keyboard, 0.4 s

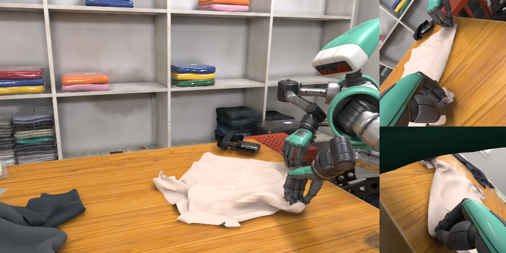R 395 463 1139, -13 98 -12, -71 -17 -68, 0, tips 15 44 124, 21 51 126, 4 44 124, -13 47 122, -28 49 109. L 321 458 846, -15 99 1, 23 5 -97, 0, tips 16 -46 123, 20 -61 124, 4 -54 127, -13 -52 122, -27 -54 109. Camera 484, 0 27 96, 100 -1 0

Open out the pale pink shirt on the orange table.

L> d6 r53 w4 k1 q1 thumb -3 20 17 index 1 -11 5 middle -1 -6 4 ring 0 1 0 little 0 1 0
